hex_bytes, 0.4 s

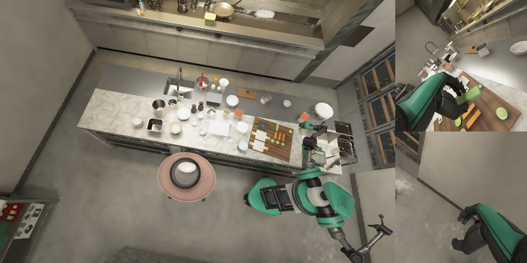R 1698 1651 -252, -1 100 0, 98 1 -20, 43, tips 15 18 124, 24 76 125, 6 76 125, -10 41 66, -21 39 60. L 1273 1663 748, -16 98 12, 77 20 -61, 21, tips 15 -28 124, 23 -64 125, 6 -65 125, -10 -43 56, -22 -42 51. Base. Camera 1925, 5 93 37, 100 -5 0

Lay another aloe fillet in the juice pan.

8008008008008008008D38008008008008008008008008008008008008008008008D4C105D78048A2B13EFC800800800800800800800800800800800800800800800800800800
